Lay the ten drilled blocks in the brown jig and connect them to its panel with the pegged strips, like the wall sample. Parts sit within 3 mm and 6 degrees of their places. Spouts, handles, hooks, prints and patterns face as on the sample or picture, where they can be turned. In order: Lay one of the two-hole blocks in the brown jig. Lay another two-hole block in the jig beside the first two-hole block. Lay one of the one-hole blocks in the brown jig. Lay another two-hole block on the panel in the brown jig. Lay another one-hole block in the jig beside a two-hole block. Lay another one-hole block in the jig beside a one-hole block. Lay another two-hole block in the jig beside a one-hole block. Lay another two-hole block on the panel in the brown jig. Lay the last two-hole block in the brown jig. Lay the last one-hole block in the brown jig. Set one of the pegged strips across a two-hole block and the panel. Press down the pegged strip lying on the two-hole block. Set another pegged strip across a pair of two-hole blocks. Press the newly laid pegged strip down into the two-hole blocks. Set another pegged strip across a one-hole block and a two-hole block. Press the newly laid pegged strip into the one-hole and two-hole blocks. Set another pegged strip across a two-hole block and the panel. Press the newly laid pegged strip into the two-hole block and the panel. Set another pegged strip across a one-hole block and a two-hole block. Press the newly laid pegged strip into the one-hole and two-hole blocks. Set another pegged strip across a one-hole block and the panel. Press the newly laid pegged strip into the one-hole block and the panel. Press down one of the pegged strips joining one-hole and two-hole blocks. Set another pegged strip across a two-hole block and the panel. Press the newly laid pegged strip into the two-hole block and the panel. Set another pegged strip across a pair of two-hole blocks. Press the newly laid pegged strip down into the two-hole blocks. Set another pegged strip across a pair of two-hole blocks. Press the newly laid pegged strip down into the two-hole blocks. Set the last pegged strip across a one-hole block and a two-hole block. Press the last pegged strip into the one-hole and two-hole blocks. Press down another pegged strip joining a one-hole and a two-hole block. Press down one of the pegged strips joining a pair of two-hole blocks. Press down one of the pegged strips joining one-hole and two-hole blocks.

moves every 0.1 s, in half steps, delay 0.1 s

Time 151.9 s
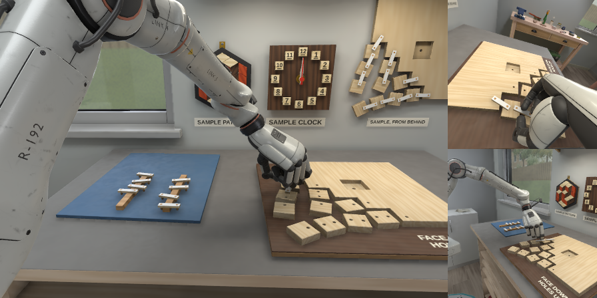C519 R540585425506596527591505460004t525548655i525586658m509562605r486557594l470555585e463482331

R496512489
R497518498
R496520499
R496522499
R496522499i499500501
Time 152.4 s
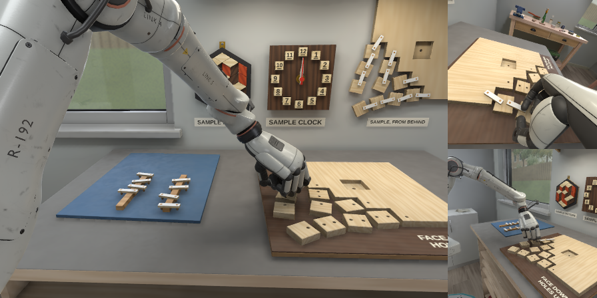C519 R539588421507596527591505460004t525548655i526585655m509562605r486557594l470555585e462480329

Ri499501503
R494520498
Ri499502504
Ri498502505
R494514498i498503505
R494504498i498503505
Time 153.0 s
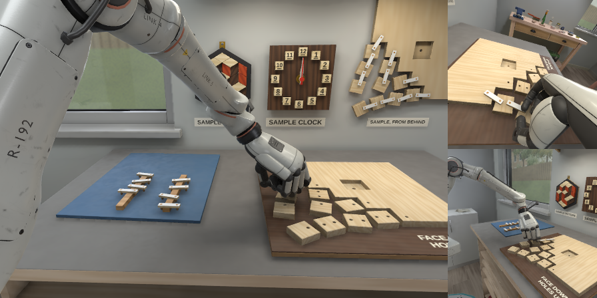C519 R539588421508596527592504460003t525548655i526583655m509562605r486557594l470555585e462480329

R497492498
R498482499i498503504
R493476499502496501500t500499500i499504502
R482474504502492501500i500501498
R463480509501484498500
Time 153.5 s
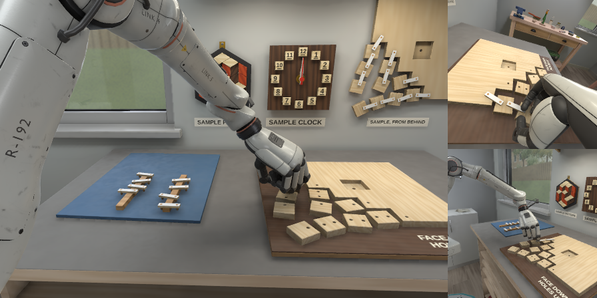C519 R538585421506596527592505462005t525548655i524587660m509562605r486557594l470555585e461479327

R441488517499474494500t500499500i501499497
R427494519499466494500i500499499
R423496521499464494500
R424496522498464496500
R424498522498464496500
